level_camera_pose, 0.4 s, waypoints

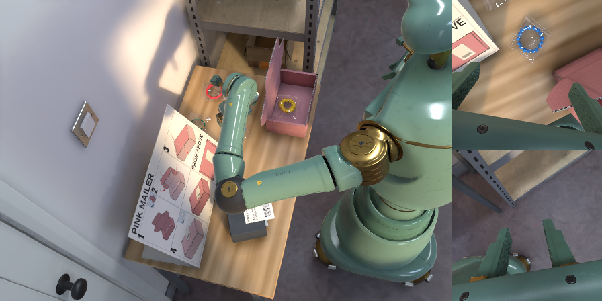R 427 1385 991, -40 85 34, 62 -3 79, 40. L -107 1186 736, -12 96 25, 82 -4 57, 110. Base. Camera 2153, -11 88 45, 99 12 0
R607846498460585534562497579040 L473796434488596525582496557110 B500500500

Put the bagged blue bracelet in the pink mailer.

L466822451492590543598500520110
